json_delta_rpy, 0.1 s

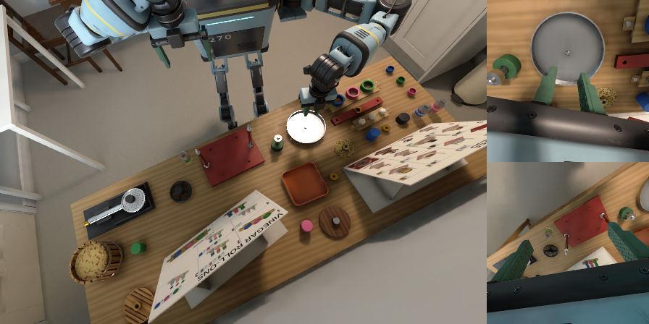R 412 -131 389, 0 0 -100, 0 100 0, 110. L 482 250 126, 0 0 -100, 0 100 0, 32. Base. Camera 917 2 851, -36 -4 -93, 12 99 -9

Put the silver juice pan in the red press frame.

{"left": {"position": {"x": -0.5, "y": -0.5, "z": -13.0}}}
